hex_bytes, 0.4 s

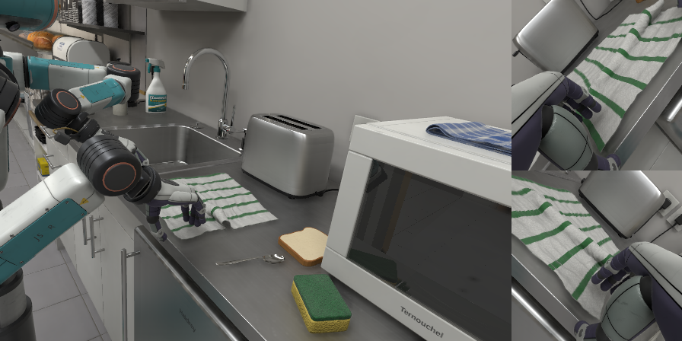R -117 351 573, 13 98 17, 59 -22 78, 51, tips 15 15 122, 21 82 123, 4 81 123, -12 82 120, -28 83 106. L -285 350 766, 19 98 6, -92 20 -32, 58, tips 15 -11 122, 21 -84 123, 4 -84 123, -12 -85 120, -28 -85 105. Camera 1289, 4 35 94, 99 -13 0

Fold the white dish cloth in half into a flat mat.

8087CD9078008008007148008008008008008008008008008008008008007F380780D83A90280080080063D8017EC80080081280080081780080181C8008007F0801
